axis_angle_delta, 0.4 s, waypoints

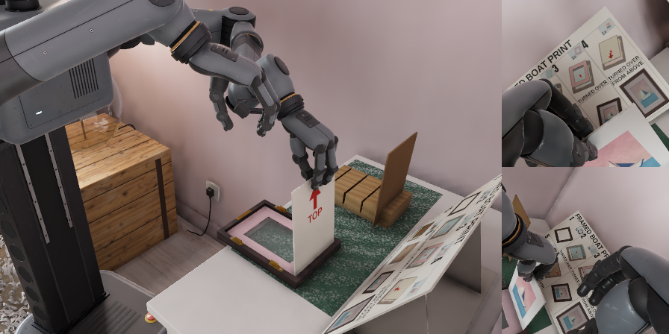R 588 -14 367, 10 7 -99, 90 41 12, 40, tips 17 19 124, 26 75 125, 6 75 125, -15 76 121. L 670 112 209, 19 -5 -98, -96 20 -20, 0, tips 16 -41 123, 24 -54 125, 6 -54 124, -14 -43 56. Base. Camera 906 -543 666, -42 73 -53, 86 51 2

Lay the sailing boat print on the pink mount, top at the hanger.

right position: 0.0 0.0 0.0; gripper: 4.0; thumb: 0.0 0.0 0.0; index: 0.0 0.0 0.0; middle: 0.0 0.0 0.0; ring: 0.0 0.0 0.0
left position: -0.3 0.1 -0.1; rotation: -0.25 -0.97 -0.08 1.4; thumb: 0.6 -2.8 -1.3; index: -0.1 1.7 -0.7; middle: 0.0 1.3 -0.7; ring: 0.0 0.0 0.0
base: 0.0 0.0 0.0
